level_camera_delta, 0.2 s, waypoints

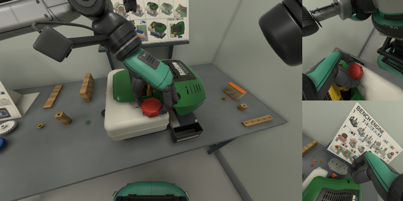R -61 36 399, -1 100 2, -18 -2 98, 0, tips 14 44 119, 24 48 125, 3 47 123, -10 43 56, -22 42 50. L 5 209 169, -1 100 1, -95 -1 31, 47, tips 15 -11 124, 24 -73 125, 6 -74 125, -10 -43 56, -22 -41 51. Base. Head 0 35. Camera 450, 0 75 67, 100 0 0

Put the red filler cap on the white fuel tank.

R500501501499500500500t499490503i501502502m501504503r500500501l500499501 L499502499500542500485t500481498i499510498m500508498r500501500l500500500 B500500500 E500500
